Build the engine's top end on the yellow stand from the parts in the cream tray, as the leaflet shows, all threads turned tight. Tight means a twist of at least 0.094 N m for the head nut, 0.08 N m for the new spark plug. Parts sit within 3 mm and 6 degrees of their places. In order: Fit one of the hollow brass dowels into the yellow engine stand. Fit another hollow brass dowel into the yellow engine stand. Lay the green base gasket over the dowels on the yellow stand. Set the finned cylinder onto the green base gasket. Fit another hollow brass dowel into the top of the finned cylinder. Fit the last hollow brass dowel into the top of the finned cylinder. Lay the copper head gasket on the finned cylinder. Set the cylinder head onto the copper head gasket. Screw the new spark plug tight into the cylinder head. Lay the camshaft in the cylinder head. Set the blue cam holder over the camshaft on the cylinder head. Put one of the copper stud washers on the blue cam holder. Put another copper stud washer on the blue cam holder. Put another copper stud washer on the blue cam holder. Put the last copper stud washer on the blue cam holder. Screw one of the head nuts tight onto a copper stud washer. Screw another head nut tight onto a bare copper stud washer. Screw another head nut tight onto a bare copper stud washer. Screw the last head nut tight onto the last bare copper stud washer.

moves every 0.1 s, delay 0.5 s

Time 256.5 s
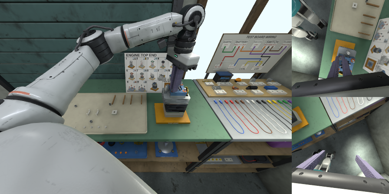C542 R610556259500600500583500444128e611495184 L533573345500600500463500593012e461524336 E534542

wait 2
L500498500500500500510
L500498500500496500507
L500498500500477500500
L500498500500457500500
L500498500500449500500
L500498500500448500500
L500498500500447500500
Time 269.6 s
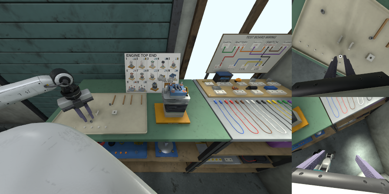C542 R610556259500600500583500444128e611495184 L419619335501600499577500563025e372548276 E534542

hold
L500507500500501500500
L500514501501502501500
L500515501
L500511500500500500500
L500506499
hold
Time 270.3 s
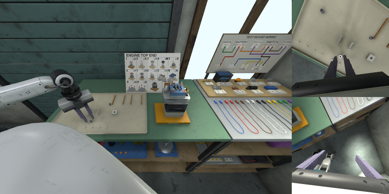C542 R610556259500600500583500444128e611495184 L419619335501600500577500563025e372548276 E534542

L500500500
L500500500500500500475
hold
hold
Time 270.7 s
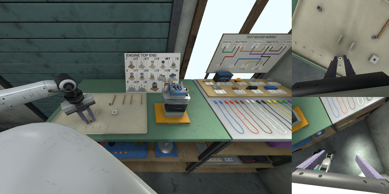C542 R610556259500600500583500444128e611495184 L419625335500600500578500562025e372547277 E534542

hold
hold
hold
hold
hold
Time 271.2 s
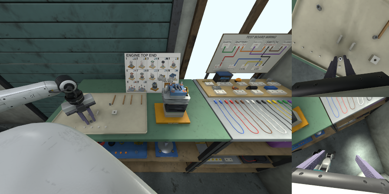C542 R610556259500600500583500444128e611495184 L419625335500600500578500562015e372547277 E534542

L500488500
L502475501e500503499
L512467502500498500500e502502508
L523466504500495500500e505499520
L535469507500493500500
L544473509499491500500
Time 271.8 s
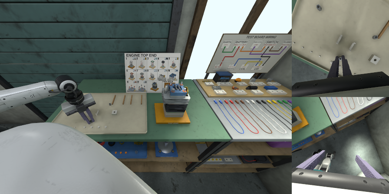C542 R610556259500600500583500444128e611495184 L419625335500600500578500562012e372547277 E534542

L548476509499490500500
L548476509500490500500
L548476509500490499500
L548476509500490499500
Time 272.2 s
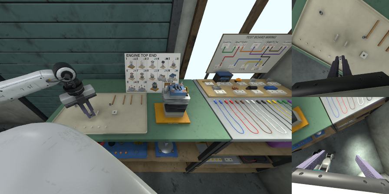C542 R610556259500600500583500444128e611495184 L424612336500600501576499565012e373548281 E534542

L548476509500489499500
L548476509500490500500
L548476509500490500500
L548475509501490499500e541477527
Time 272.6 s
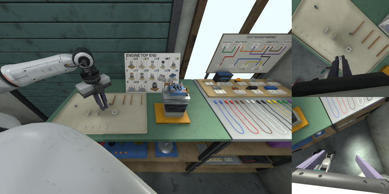C542 R610556259500600500583500444128e611495184 L447599341499600500565500576012e381541301 E534542

L548475509501490499500e541476522
L548476509500490499500
L548477509500490499500
L548477509501490499500
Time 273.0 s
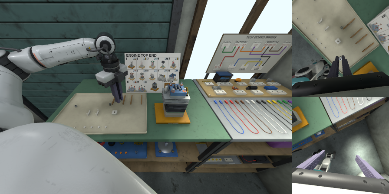C542 R610556259500600500583500444128e611495184 L466590344499600500554501584012e396533319 E534542

L548478509501490500500
L549480509500489500500
L551483509500489499500
L551486510501490499500
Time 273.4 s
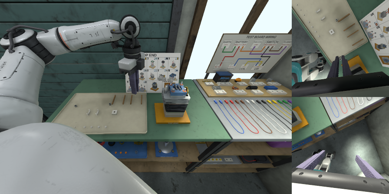C542 R610556259500600500583500444128e611495184 L490577349500600500538500593012e415523330 E534542

L552491510501491499500
L553495510501491499500
L551498511501491500500
L546502510501491500500
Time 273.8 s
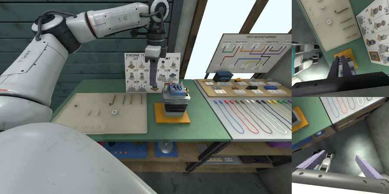C542 R610556259500600500583500444128e611495184 L511568352499600499522501597012e438515334 E534542

L534508508502493499500
L519512506
L507509504
L502503501500500500500
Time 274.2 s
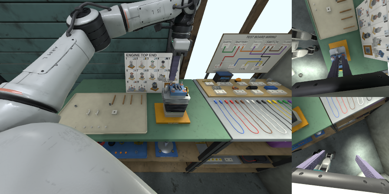C542 R610556259500600500583500444128e611495184 L535564356500600499508501600012e462512332 E534542

hold
L500500500
hold
hold
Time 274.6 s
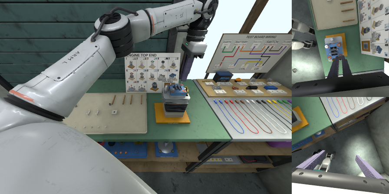C542 R610556259500600500583500444128e611495184 L547568359500600500500500600012e481514327 E534542

hold
L499503501
L499506501499499499500
L499507501
L500505500500500500500
